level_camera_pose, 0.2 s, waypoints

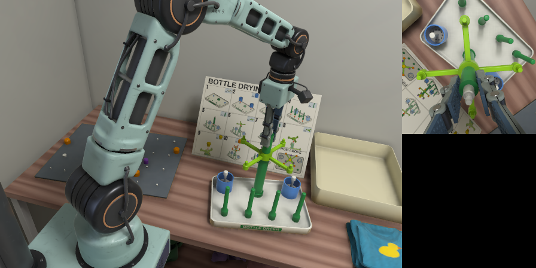R 222 504 729, 0 100 0, -61 0 -79, 24. Base. Camera 747, 3 57 82, 100 -5 0
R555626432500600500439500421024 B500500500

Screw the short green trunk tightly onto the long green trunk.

R556626432500600500436500423000
